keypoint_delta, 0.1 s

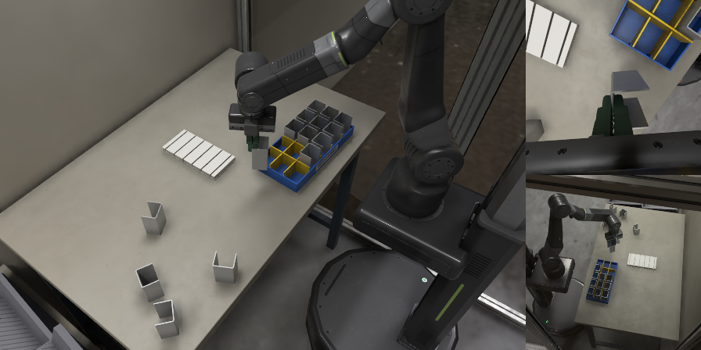R -23 786 790, -1 100 0, 100 1 -8, 2. Base. Camera 960, 0 75 66, 100 0 0

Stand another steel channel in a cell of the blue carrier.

R542502548507499503497499496 B500500500
